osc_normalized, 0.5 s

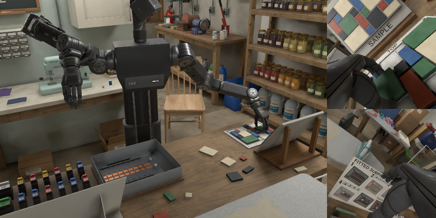R 490 -286 461, 0 0 -100, 100 0 0, 81, tips 13 -10 103, 18 89 104, 3 90 105, -11 90 102, -24 88 86. L 115 671 28, 12 3 -99, -96 -24 -13, 54, tips 13 -6 105, 20 -73 106, 5 -72 106, -8 -36 47, -18 -35 43. Base. Camera 1478 -191 837, -90 19 -41, 22 98 -3

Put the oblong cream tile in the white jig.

[0.000, 0.000, 0.000, 0.000, 0.000, 0.000, -1.00, 0.000, 0.000, 0.000, 0.000, 0.000, 0.000, 0.000, 0.000, 0.000, 0.000, 0.000, 0.000, 0.000, 0.000, 0.000, 0.001, -0.002, -0.005, 0.000, 0.000, 0.000, -0.52, 0.004, 0.026, 0.000, 0.001, -0.019, -0.001, 0.000, -0.020, 0.000, 0.001, 0.007, 0.028, -0.002, 0.010, 0.029, 0.000, 0.000, 0.000]
